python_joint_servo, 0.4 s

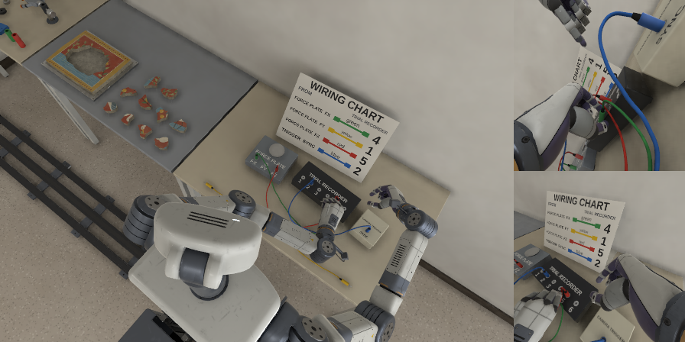R joints 35 28 -17 77 69 -70 2, 636 -194 952, -16 55 -82, 96 29 0, 10, tips 15 29 124, 15 64 125, 7 44 74, -10 40 66, -22 39 59. L joints 42 -12 -90 58 -31 -94 76, 566 -80 846, 50 51 -69, -84 10 -53, 10, tips 15 -29 124, 15 -64 126, 7 -43 74, -10 -40 66, -22 -39 59. Torso joints 771. Base. Camera 12 -135 2087, 36 26 -90, 61 -79 2
right.servo_j([0.614, 0.484, -0.293, 1.339, 1.196, -1.224, 0.038])
right.gripper.move(0.010)
right.move_thumb(0.015, 0.029, 0.124)
right.move_index(0.015, 0.064, 0.125)
right.move_middle(0.007, 0.044, 0.074)
right.move_ring(-0.010, 0.040, 0.066)
right.move_little(-0.022, 0.039, 0.059)
left.servo_j([0.736, -0.205, -1.569, 1.016, -0.543, -1.633, 1.332])
left.gripper.move(0.010)
left.move_thumb(0.015, -0.029, 0.124)
left.move_index(0.015, -0.064, 0.126)
left.move_middle(0.007, -0.043, 0.074)
left.move_ring(-0.010, -0.040, 0.066)
left.move_little(-0.022, -0.039, 0.059)
torso.move(0.771)
base.move(0.000, 0.000, 0.000)

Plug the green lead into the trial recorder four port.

right.move_little(-0.021, 0.039, 0.059)
left.gripper.move(0.000)
left.move_thumb(0.015, -0.035, 0.124)
left.move_index(0.017, -0.054, 0.126)
left.move_ring(-0.010, -0.040, 0.065)
left.move_little(-0.021, -0.039, 0.059)
